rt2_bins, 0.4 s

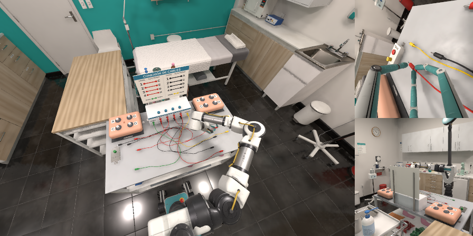R 538 -479 45, 6 -76 -65, 1 65 -76, 17, tips 0 -27 199, 9 5 201, -7 4 200. Base. Camera 145 -28 974, 53 -15 -84, -27 -96 0

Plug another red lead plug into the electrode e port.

0 136 127 142 130 108 122 252 128 128 128 128 128 128 128 128 128 128 128 128
